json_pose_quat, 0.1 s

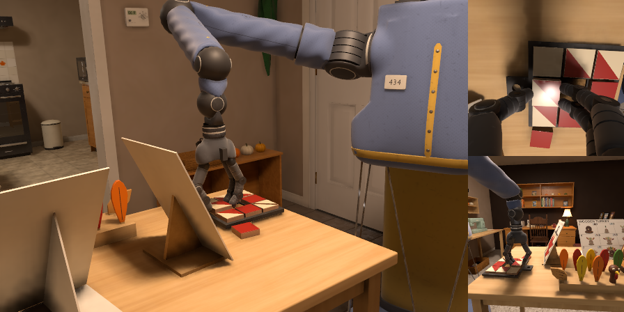R 604 -364 47, -2 1 -100, -94 34 2, 46, tips 0 -34 176, 15 34 178, -15 34 178. Camera 1443 356 435, -76 -60 -23, -61 79 -4
{"arm": {"position": [0.604, -0.364, 0.047], "rotation": [0.004, 0.574, -0.819, -0.008], "gripper": 0.046, "thumb": [0.000, -0.034, 0.176], "index": [0.015, 0.034, 0.178], "middle": [-0.015, 0.034, 0.178]}}

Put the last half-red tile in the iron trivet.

{"arm": {"position": [0.604, -0.364, 0.041], "rotation": [0.003, 0.574, -0.819, -0.007], "gripper": 0.031, "thumb": [0.000, -0.023, 0.173], "index": [0.015, 0.024, 0.176], "middle": [-0.015, 0.025, 0.176]}}
